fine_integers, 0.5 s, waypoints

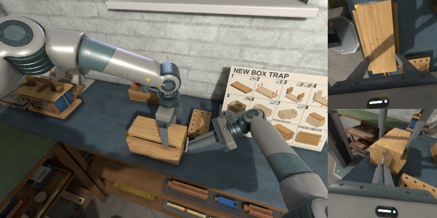R 606 -250 53, -31 81 -51, 93 36 0, 6. L 604 -161 113, 0 0 -100, 100 -2 0, 94. Base. Camera 228 -278 636, 67 24 -70, 30 -95 -4
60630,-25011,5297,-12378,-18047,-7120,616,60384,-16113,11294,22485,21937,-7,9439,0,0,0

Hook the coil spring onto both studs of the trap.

60762,-24152,5303,-12380,-18059,-7133,0,60348,-16090,10792,22511,21950,-5,8417,2,2,-3
